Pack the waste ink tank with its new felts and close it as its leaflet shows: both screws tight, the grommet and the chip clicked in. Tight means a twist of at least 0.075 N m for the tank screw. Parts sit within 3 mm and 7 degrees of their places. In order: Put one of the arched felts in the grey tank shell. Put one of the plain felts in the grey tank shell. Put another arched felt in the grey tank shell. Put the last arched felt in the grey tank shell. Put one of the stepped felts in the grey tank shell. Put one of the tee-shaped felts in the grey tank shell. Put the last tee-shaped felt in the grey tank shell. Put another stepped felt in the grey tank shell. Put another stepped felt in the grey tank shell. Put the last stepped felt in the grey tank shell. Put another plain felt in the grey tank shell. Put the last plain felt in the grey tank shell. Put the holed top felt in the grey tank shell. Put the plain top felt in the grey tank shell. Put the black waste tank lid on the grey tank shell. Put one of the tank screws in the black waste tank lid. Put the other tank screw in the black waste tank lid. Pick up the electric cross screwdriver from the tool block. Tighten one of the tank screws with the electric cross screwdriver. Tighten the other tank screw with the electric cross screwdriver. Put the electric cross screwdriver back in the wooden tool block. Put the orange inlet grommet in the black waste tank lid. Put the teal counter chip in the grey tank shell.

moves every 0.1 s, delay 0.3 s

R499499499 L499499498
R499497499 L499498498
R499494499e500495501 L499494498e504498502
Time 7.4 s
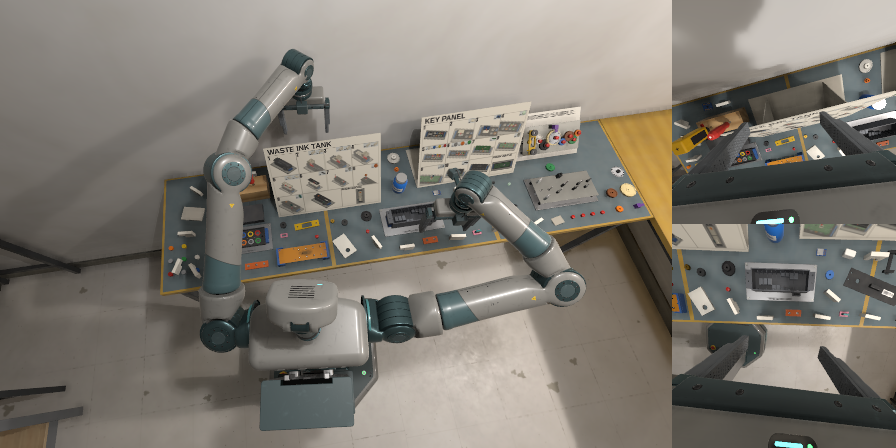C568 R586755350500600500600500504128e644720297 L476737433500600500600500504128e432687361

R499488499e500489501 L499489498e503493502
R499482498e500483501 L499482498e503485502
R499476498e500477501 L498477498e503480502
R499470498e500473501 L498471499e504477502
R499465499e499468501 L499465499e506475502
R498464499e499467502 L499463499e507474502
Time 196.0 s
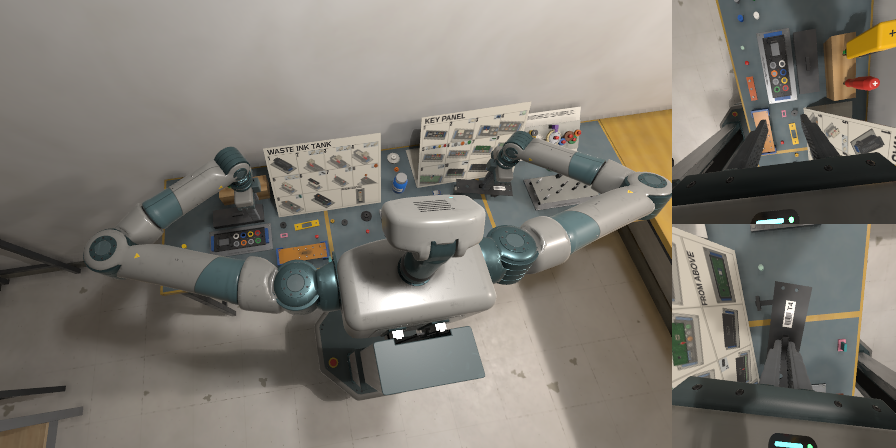C568 R644793409500600500492500400011e697696348 L435754368500600500485500599060e375687307

hold
hold
B499501500
B493505500
B481514500
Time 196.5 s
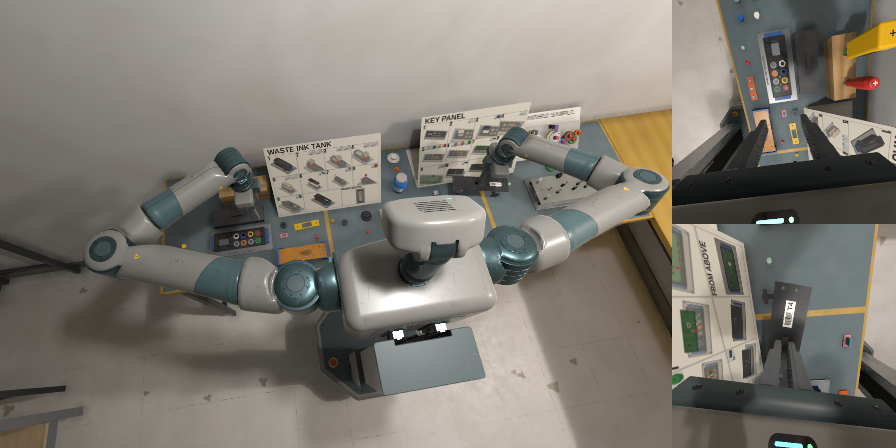C568 R641791411500600501494501400011e696697351 L435754367500600500485500599060e375687307

R499497496500500500500 B468524500
B459531500
R496494494 B455534500
B457532500
B465527500
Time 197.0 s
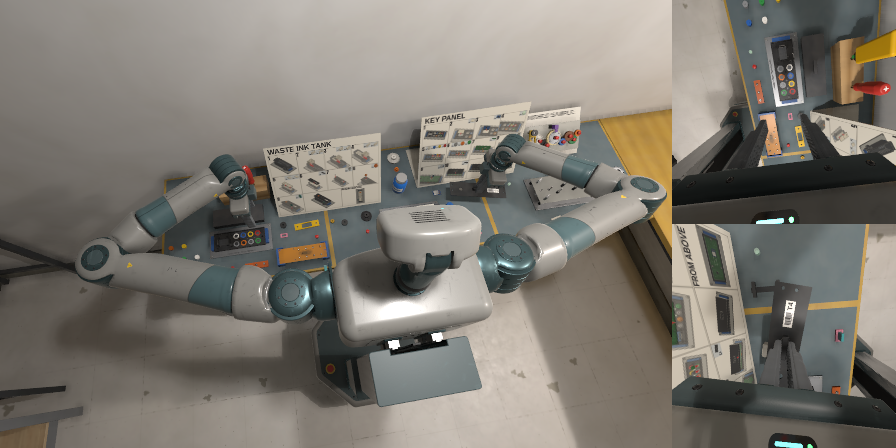C568 R637792402500600500494500400011e692697344 L431754358499600499485501599060e371687299

L503500505500500500500 B477517500
hold
hold
hold
hold
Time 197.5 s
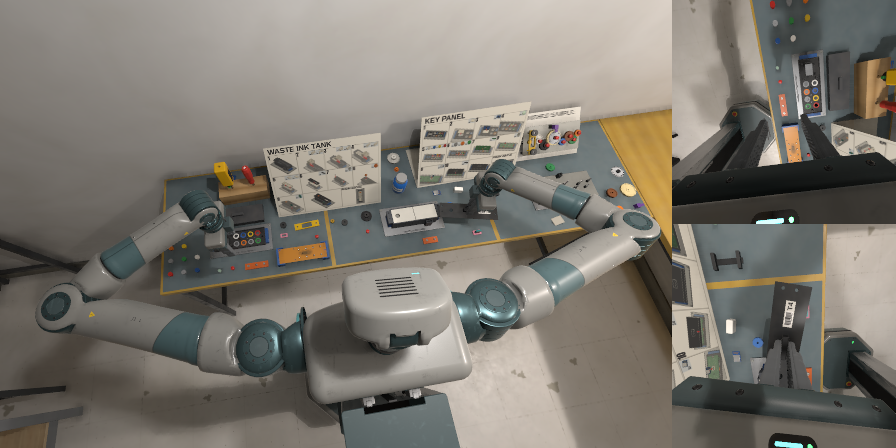C568 R625791381500600501494501400011e680697323 L419754337500600500485500599060e360687279

hold
hold
hold
hold
hold
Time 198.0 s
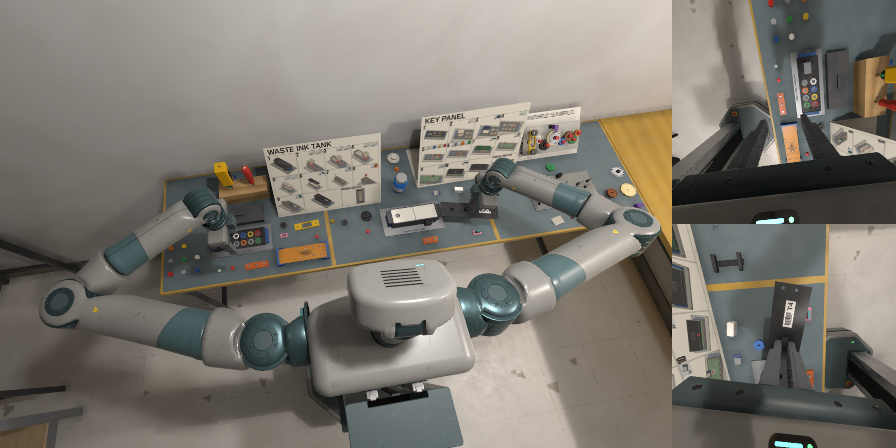C568 R626792383500600500494500400011e681697323 L420754338500600500485500599060e360687278

hold
hold
hold
hold
R491500499500499500500
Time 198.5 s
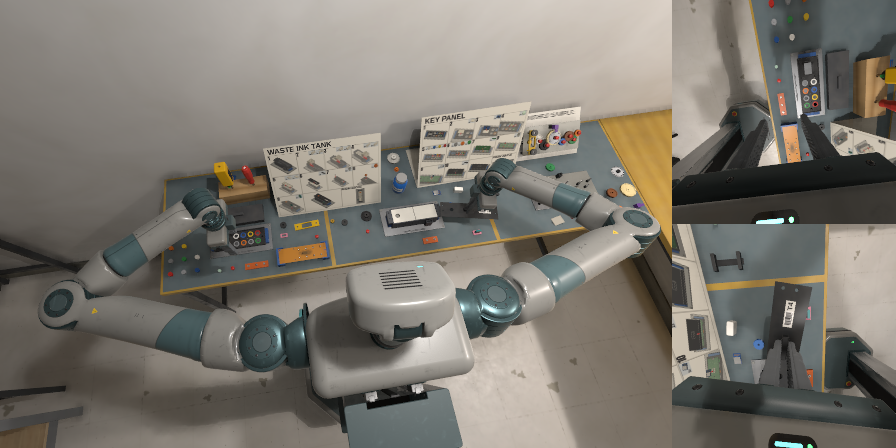C568 R626792383500600500494500400011e680697323 L420754339500600500485500599060e360687278

R480501500500497500500
R459503502500495500500
R440505503500492500500
R423507503500490500500
R415507503500489500500e457518560
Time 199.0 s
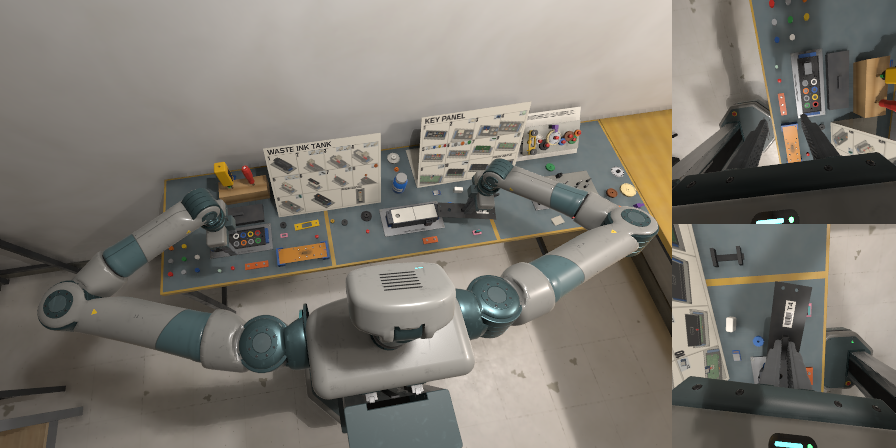C568 R622792382500600500495500400011e680697324 L420754338500600500485500599060e360687278

R413507503500489500500
R419506503501490500500
R435505502500492500500
R453504501500494501500
R474502500
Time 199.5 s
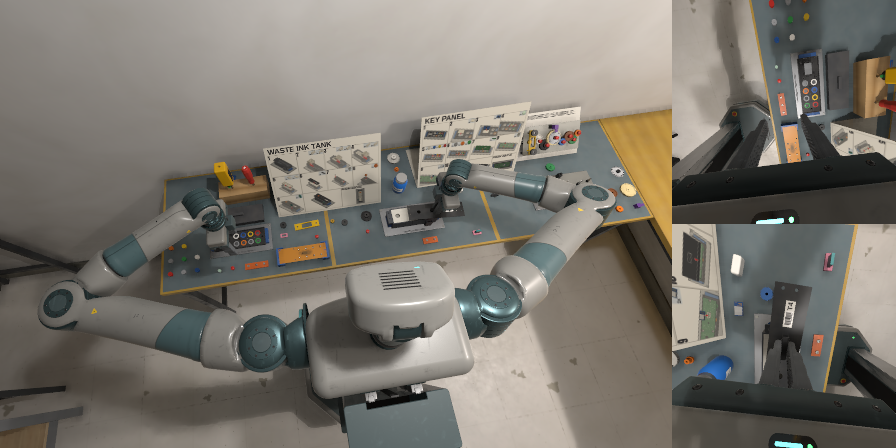C568 R592795384500600500509500400011e666704343 L420754338500600500485500599060e360687278

hold
hold
hold
hold
hold
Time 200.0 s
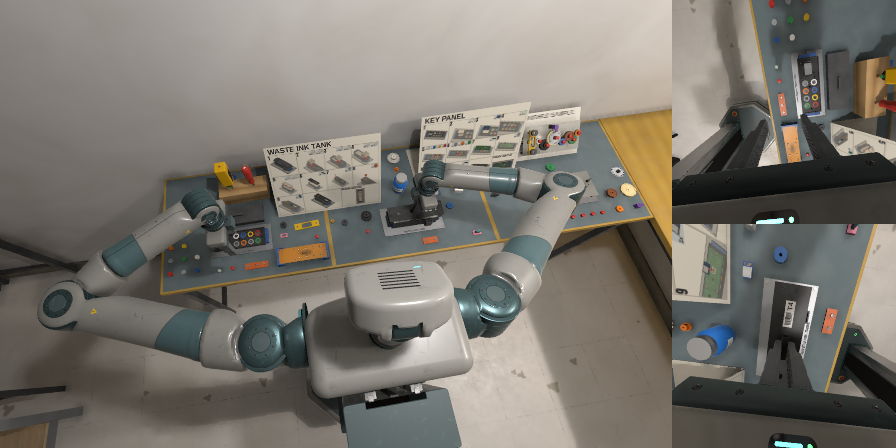C568 R577796385500600500515500401011e654709355 L420754338500600500485500599060e360687278

R500503499
R500507499
R500510499
R500510499501500499500
R501509499
R501507499
R501505499
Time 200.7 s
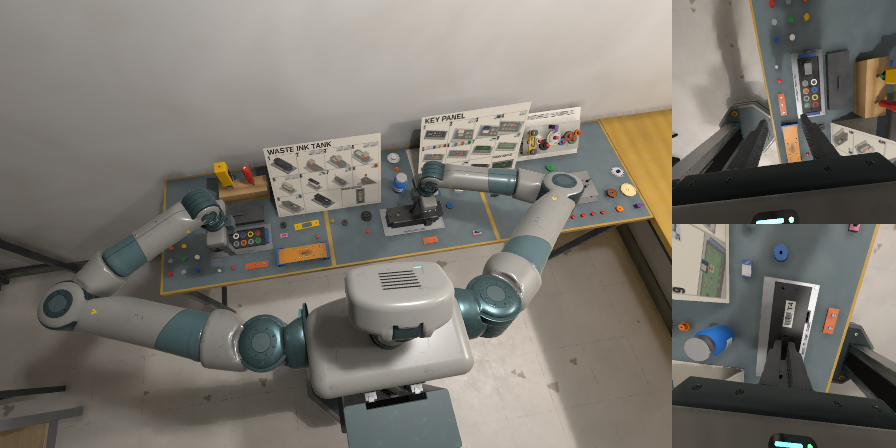C568 R576798385500600500515500401011e654710355 L420754338500600500485500599060e360687278

R500503499500500500500
hold
hold
hold
R500499499500500500513
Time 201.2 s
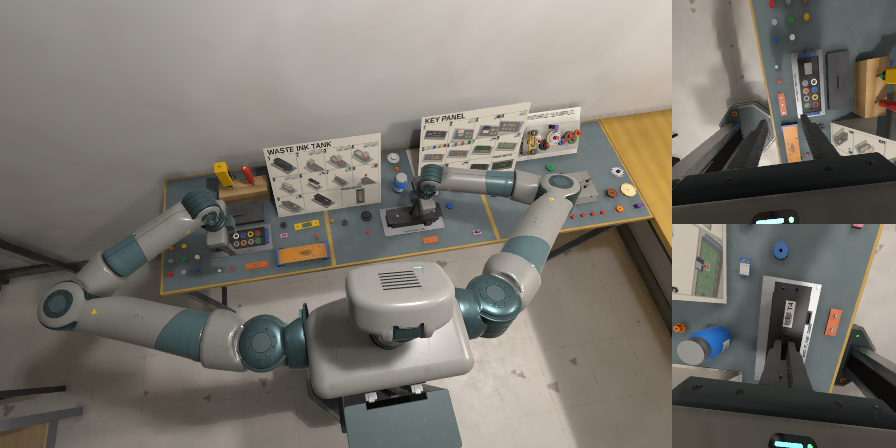C568 R577801385500600500515500401011e653711356 L420754338500600500485500599060e360687278

hold
hold
hold
R501496499
R501489499
R502485497500495500500
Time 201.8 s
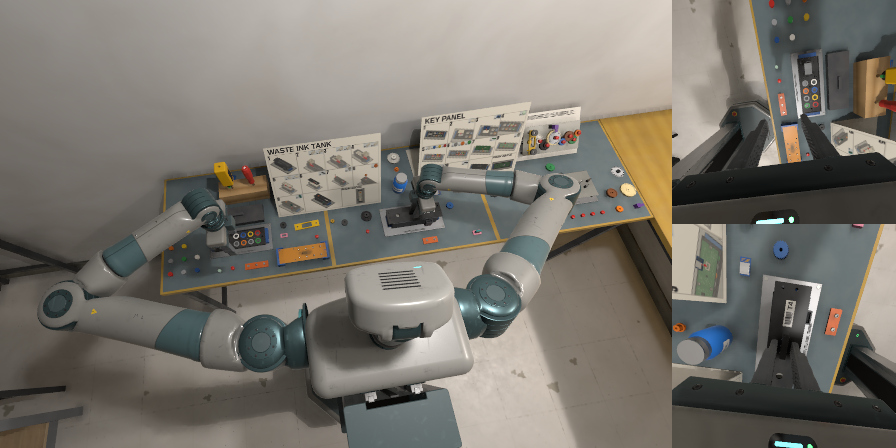C568 R576801385500600500515500401024e653711356 L420754338500600500485500599060e360687278

R504486492500487500500
R508490485500474500500e508490495
R511494479500461500500e512488492
R514496475500451500500
R516498472500446500500
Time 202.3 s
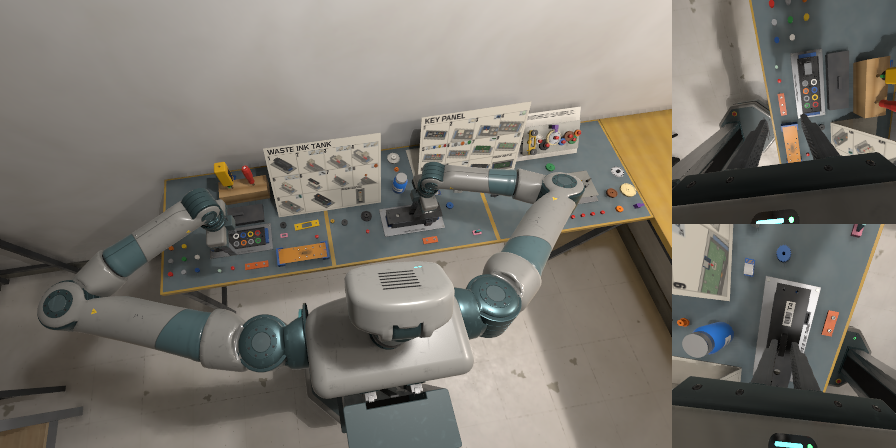C568 R577797384500600500523500403024e654709355 L420754338500600500485500599060e360687278

R516499472500446500496
R515499473500448500500
R513499477500453500500
R511499479499460499500
R510500481499463499500e508493493
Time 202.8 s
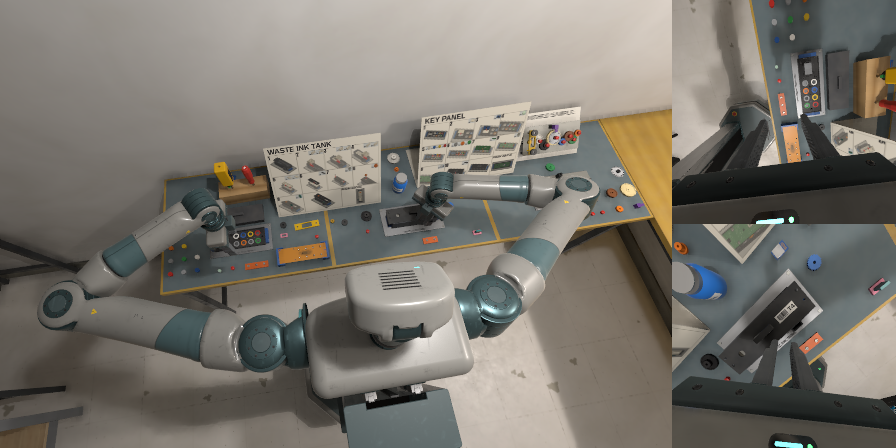C568 R582796374500600501578501438020e660705350 L420754338500600500485500599060e360687278

R511500480499461499500e508491493
R511500480500462500500
R509499483500468500500
R506499488500479500500
hold
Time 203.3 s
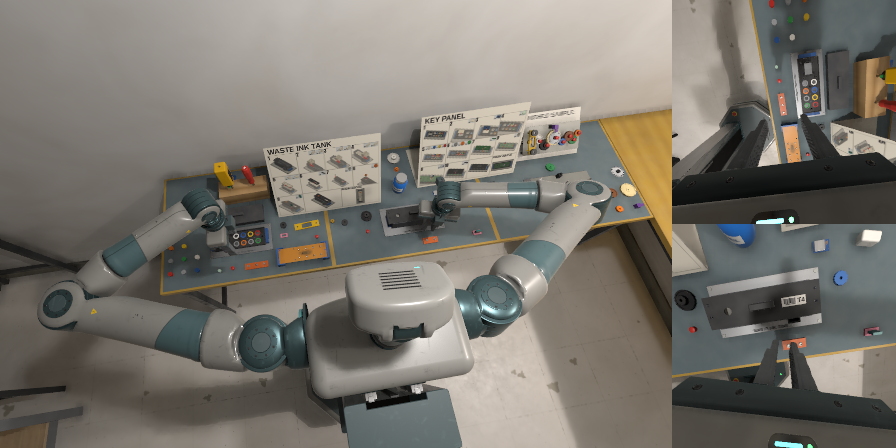C568 R587797366500600500600500491020e665703346 L420754338500600500485500599060e360687278

hold
R501499499500499500500
hold
hold
R501505499
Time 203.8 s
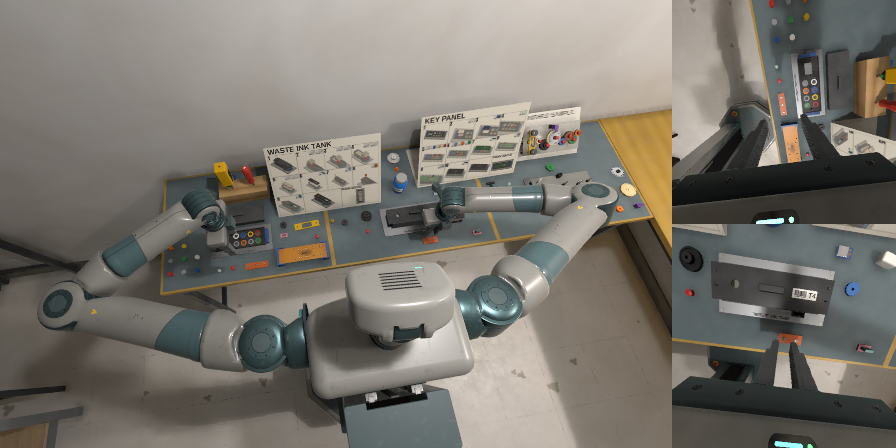C568 R589796362500600500599500515020e667701343 L420754338500600500485500599060e360687278

R500513499
R500527499
R500537499
R500539499500499500500
R501536499
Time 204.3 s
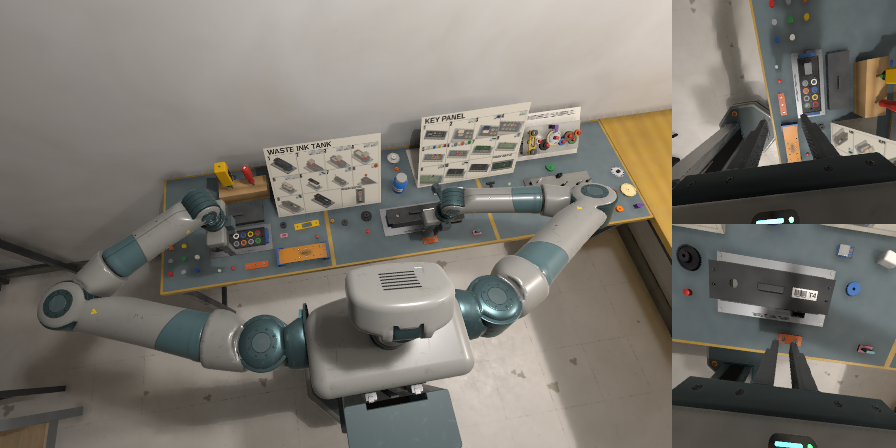C568 R589799362500600500599500515020e667702343 L420754338500600500485500599060e360687278

R501527499
R501519499
R500510499
hold
hold
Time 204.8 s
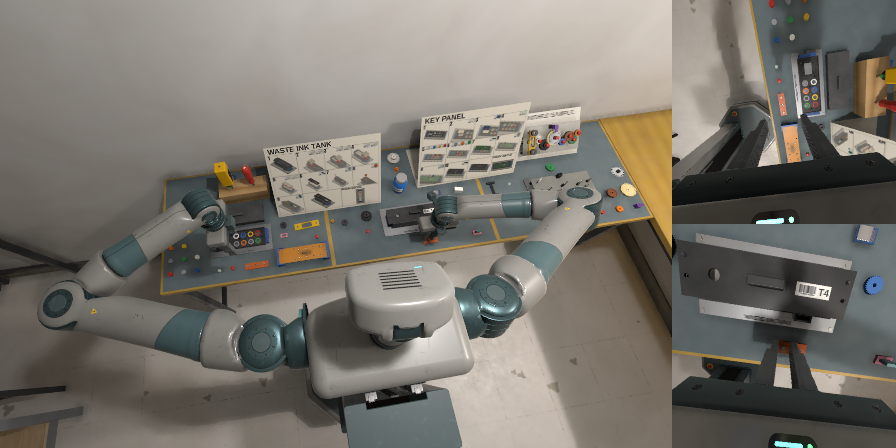C568 R589813362500600500599500516020e664709345 L420754338500600500485500599060e360687278

hold
R500499499500500500480
hold
hold
hold
hold
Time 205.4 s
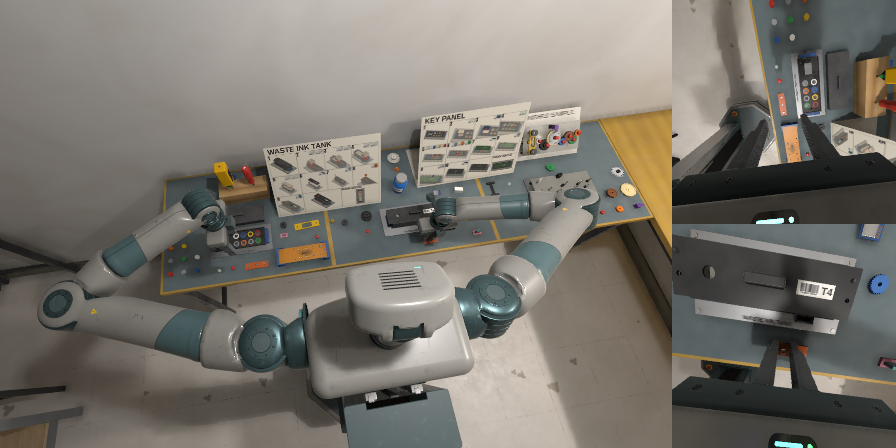C568 R589815362500600500599500516009e664711345 L420754338500600500485500599060e360687278

hold
R500492499
R500482499
R498466500
R494454503e502478504
R478453511e489479519
R461459520
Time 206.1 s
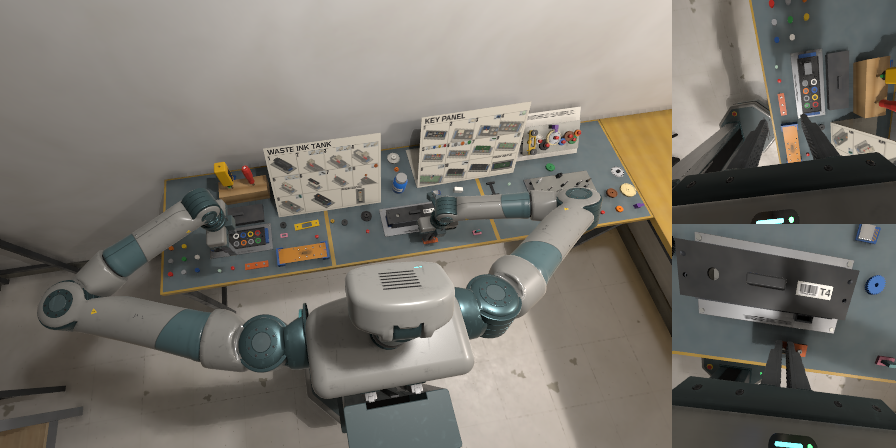C568 R589812362500600500599500516008e664710345 L420754338500600500485500599060e360687278

R445470527
R439479530
R443489527
R452495523
R460502519
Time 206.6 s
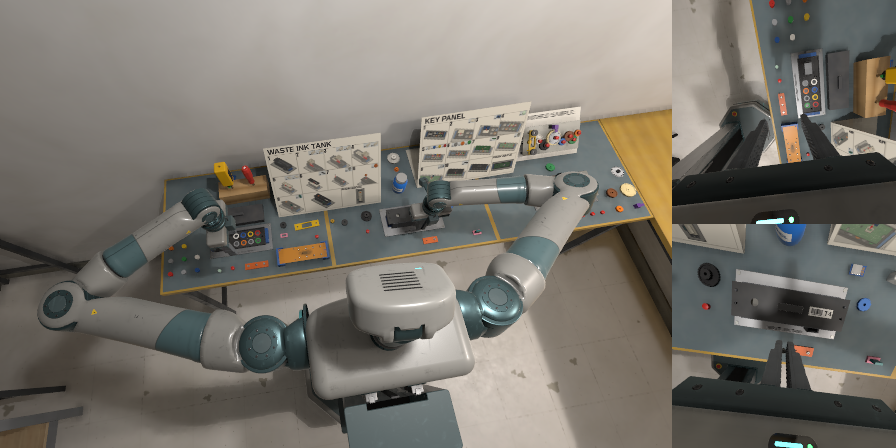C568 R577796369500600500599500516008e658703353 L420754338500600500485500599060e360687278

R465507517e464506523
R469509515
R475508513
R483505508
hold
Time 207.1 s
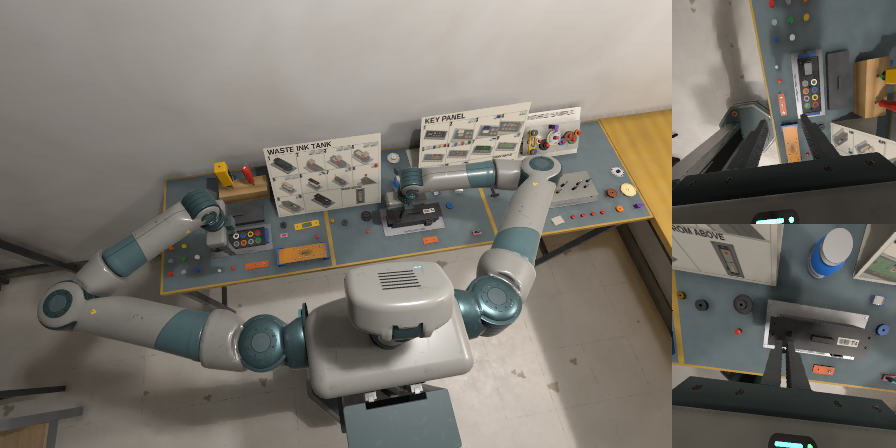C568 R558795378501600500599499516008e640705367 L420754338500600500485500599060e360687278

hold
hold
hold
hold
hold
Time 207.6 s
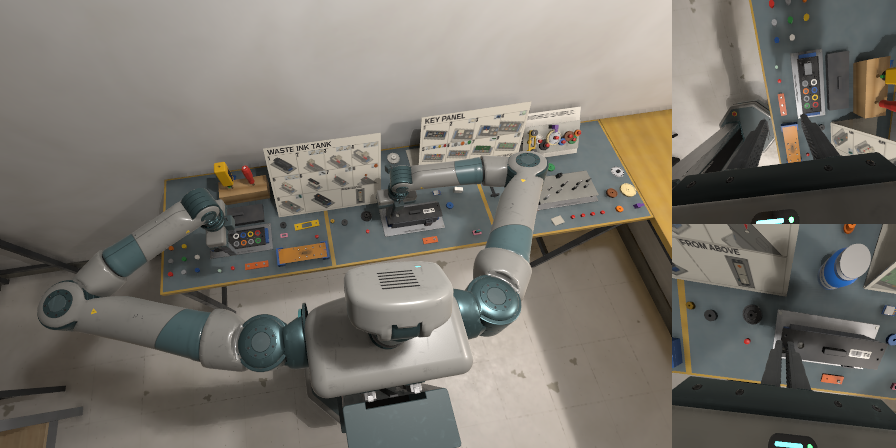C568 R552797381500600500599500516008e633706370 L420754338500600500485500599060e360687278

hold
R502500500
hold
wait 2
R501499499
hold
